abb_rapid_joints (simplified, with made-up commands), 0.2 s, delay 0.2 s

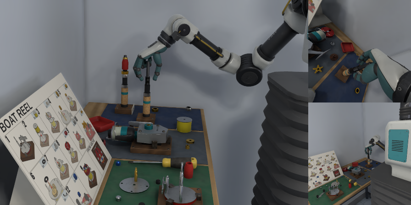R joints 20 29 107 29 -87 6, 516 -358 981, 0 0 -100, 100 5 0, 35, tips 15 22 124, 24 71 125, 6 72 126, -10 40 60, -22 41 54. Torso joints 396. Base. Camera 556 1045 1334, -5 -95 -31, -100 3 4
MoveAbsJ [20.4,29.0,106.7,29.1,-87.2,5.7], v10, fine, tool0;
g_MoveTo 34.8;
Set_thumb [15.4,21.9,124.3];
Set_index [23.7,71.2,125.5];
Set_middle [6.5,72.2,125.8];
Set_ring [-9.9,40.3,59.6];
Set_little [-22.1,40.5,53.8];
Set_torso [395.7];
Set_base [0.0,0.0,0.0];

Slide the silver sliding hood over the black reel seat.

MoveAbsJ [26.5,25.9,109.8,22.1,-97.3,12.2], v150, fine, tool0;
g_MoveTo 37.7;
Set_thumb [15.3,20.3,124.2];
Set_index [23.7,72.9,125.4];
Set_middle [6.4,73.3,125.8];
Set_ring [-10.2,40.0,64.3];
Set_little [-21.7,39.8,58.1];
